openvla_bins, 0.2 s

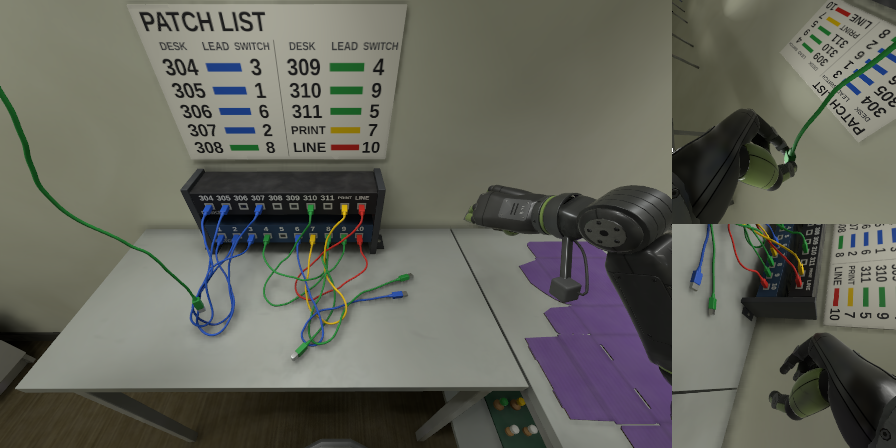R 309 -2 518, 33 11 94, -89 -31 34, 15, tips 15 26 124, 15 68 125, 6 43 75, -10 40 66, -21 39 60. L -345 -276 191, -26 -70 66, -96 15 -21, 2, tips 16 -34 124, 16 -57 126, 7 -45 63, -10 -43 56, -22 -42 51. Base. Head 0 42. Camera 1350, 0 -75 -66

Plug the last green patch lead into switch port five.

127 128 128 128 128 128 41 128 128 128 128 128 128 128 128 128 128 128 128 128 128 128 102 126 134 128 122 123 0 128 132 130 128 124 130 128 128 128 128 128 128 128 128 128 128 128 128 128 128
